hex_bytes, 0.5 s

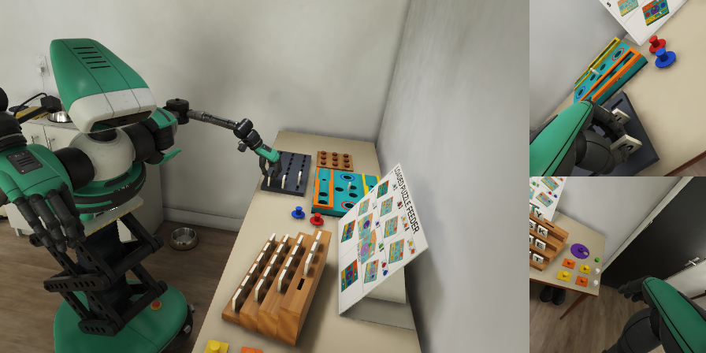R -327 388 492, 0 100 0, 86 0 -51, 96, tips 15 -12 123, 21 106 124, 4 106 125, -13 107 122, -28 104 102. L 69 697 1265, 8 99 8, -98 7 19, 7, tips 15 -35 124, 24 -57 126, 7 -58 125, -10 -40 66, -22 -39 60. Base. Camera 755, 3 48 87, 100 -7 0

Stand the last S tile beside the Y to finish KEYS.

80080080080080080000080080080080080080080080080080080080080080080080380080D800800800FFF8187667C77F78437E67F38407E58008007D88027FA7D8800800800
